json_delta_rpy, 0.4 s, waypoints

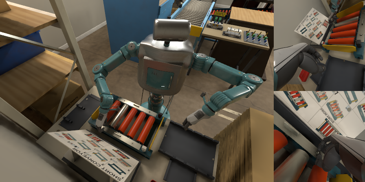R 583 -282 72, 1 -1 -100, 98 -17 1, 1, tips 13 35 106, 22 58 107, 6 44 72. L 479 241 247, 0 -1 -100, -71 70 -1, 20, tips 15 -29 125, 21 -64 125, 4 -64 125. Base. Camera 897 58 941, -62 -20 -76, -31 95 1

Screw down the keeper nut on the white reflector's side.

{"right": {"position": {"x": 0.2, "y": 0.2, "z": -0.4}, "grip": 0.00, "thumb": {"thumb_x": 4.7, "thumb_y": -1.3, "thumb_z": -0.3}, "index": {"index_x": -4.0, "index_y": 0.6, "index_z": -0.7}, "middle": {"middle_x": 0.0, "middle_y": 0.0, "middle_z": -0.6}}, "left": {"position": {"x": 0.1, "y": 0.0, "z": 0.0}, "thumb": {"thumb_x": -0.1, "thumb_y": 0.4, "thumb_z": -0.4}, "index": {"index_x": 0.0, "index_y": 0.1, "index_z": 0.0}, "middle": {"middle_x": 0.0, "middle_y": 0.1, "middle_z": 0.0}}, "base": {"forward": 0.0, "left": 0.1, "turn_left": 0.0}}
